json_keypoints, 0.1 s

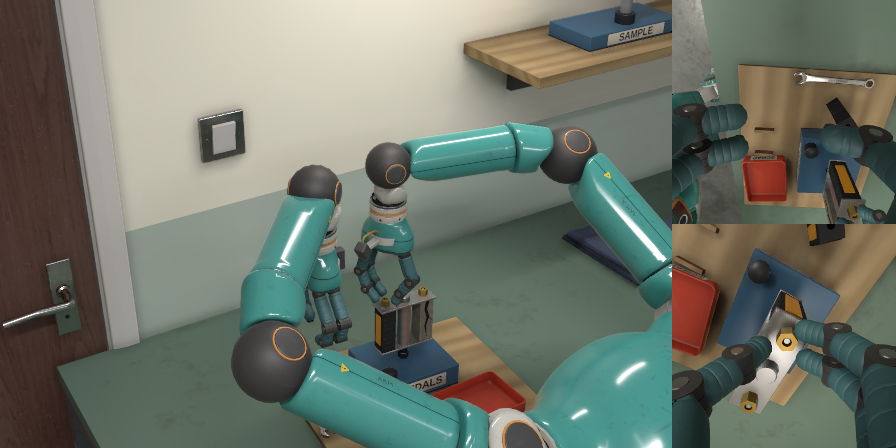R 490 36 1063, -1 1 -100, 96 28 -1, 16, tips 0 -17 146, 12 16 146, -12 16 146. L 431 232 1110, 0 0 -100, 97 -25 0, 45, tips 0 32 129, 12 -30 131, -12 -30 131. Base. Camera -500 986 1962, 67 -57 -49, -65 -76 -1
{"right": {"points": [490.8, 34.9, 1182.9, 472.3, 30.8, 1063.1, 506.8, 40.9, 1062.8], "thumb": [0.0, -17.3, 145.7], "index": [11.5, 15.6, 146.4], "middle": [-11.5, 15.7, 146.3]}, "left": {"points": [431.6, 231.2, 1230.3, 462.6, 223.4, 1110.2, 399.8, 239.9, 1110.5], "thumb": [0.0, 31.7, 129.3], "index": [11.5, -30.3, 130.7], "middle": [-11.5, -30.3, 130.7]}, "base": [0.0, 0.0, 0.000]}

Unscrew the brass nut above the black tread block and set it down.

{"right": {"points": [490.4, 36.2, 1182.8, 472.0, 40.6, 1063.0, 507.2, 33.3, 1062.7], "thumb": [0.0, -17.3, 145.8], "index": [11.5, 16.0, 146.6], "middle": [-11.5, 15.8, 146.3]}, "left": {"points": [431.6, 231.2, 1230.1, 462.6, 223.3, 1109.9, 399.7, 239.9, 1110.2], "thumb": [0.0, 31.7, 129.4], "index": [11.5, -31.0, 130.6], "middle": [-11.5, -31.0, 130.6]}, "base": [-0.1, -0.1, 0.000]}
